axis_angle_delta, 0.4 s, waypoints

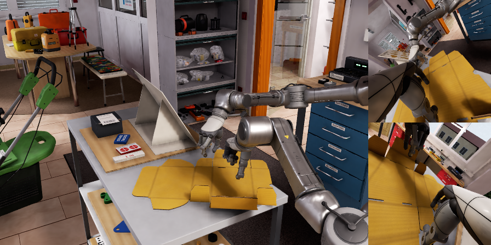R 735 -176 36, 10 10 -99, 50 86 14, 31, tips 14 18 122, 16 84 125, 7 47 80, -11 43 71. L 638 40 98, 13 -5 -99, -29 95 -8, 39, tips 13 -13 128, 16 -89 130, 7 -47 80, -11 -43 71. Base. Camera 664 1046 692, 13 -91 -39, -99 -13 -2

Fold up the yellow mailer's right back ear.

right position: 2.4 -1.5 -1.2; rotation: 0.46 0.32 -0.83 2.7; gripper: 2.3; thumb: 0.1 0.5 0.0; index: 0.1 -0.8 -0.1; middle: 0.0 0.0 -0.1; ring: 0.0 0.0 0.0
left position: 0.0 -1.0 -3.1; rotation: 0.60 -0.44 0.67 3.3; gripper: 4.4; thumb: -0.1 0.3 0.4; index: 0.0 -0.4 0.4; middle: 0.0 0.0 -0.1; ring: 0.0 0.0 0.0
base: 0.0 0.0 0.0
